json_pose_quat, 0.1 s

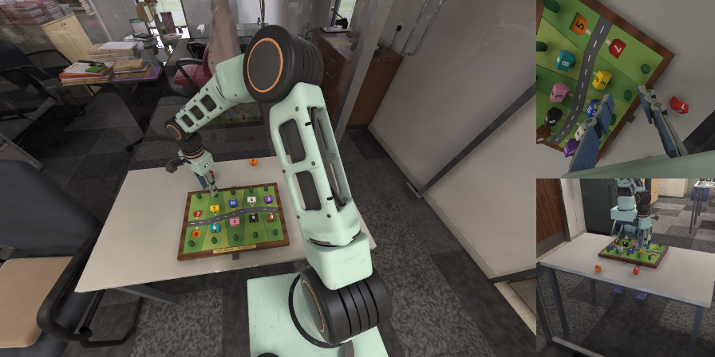R 457 304 830, -1 -1 -100, 68 73 -1, 46. Base. Camera -4 126 1412, 63 -8 -77, -12 -99 0
{"arm": {"position": [0.457, 0.304, 0.830], "rotation": [0.005, -0.364, -0.931, 0.005], "gripper": 0.046}, "base": [0.000, 0.000, 0.000]}

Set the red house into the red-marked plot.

{"arm": {"position": [0.511, 0.311, 0.827], "rotation": [0.002, -0.494, -0.869, -0.001]}}
